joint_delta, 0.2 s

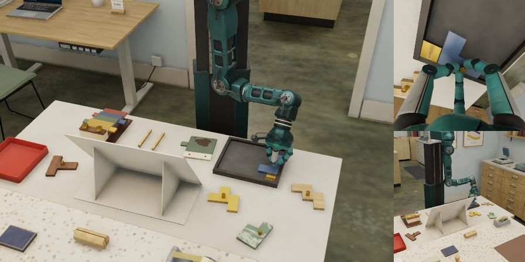R joints -52 -5 105 -39 -92 -108, 305 173 882, -3 -4 -100, -90 43 1, 11, tips 0 -9 149, 16 9 153, -12 7 152. Torso joints 809. Base. Camera 1506 -102 1995, -78 -1 -62, 2 100 -4

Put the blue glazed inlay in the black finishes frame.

R501503526499479481524t500484502i510506499m488508500 B500500500
